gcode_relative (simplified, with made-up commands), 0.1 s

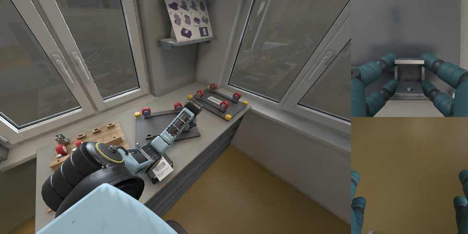R 174 -338 573, 0 0 -100, 99 16 0, 112, tips 19 -66 131, 19 66 131, -19 66 131, -19 -66 131. L 541 379 734, 20 33 -92, 84 -54 -1, 23, tips 19 19 130, 19 -20 130, -19 -20 130, -19 20 130. Base. Head 44 41. Camera 114 59 1265, 54 53 -65, 70 -72 0

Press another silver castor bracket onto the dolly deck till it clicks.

T2 G91 G1 X-0.1 Y0.1 Z-1.9 A0.0 B0.0 C0.0 S8.8
T2 M100 (thumb) 0.0 7.4 3.0
T2 M100 (index) 0.0 -13.0 5.5
T2 M100 (middle) 0.0 -13.4 5.7
T2 M100 (ring) 0.0 12.0 5.6
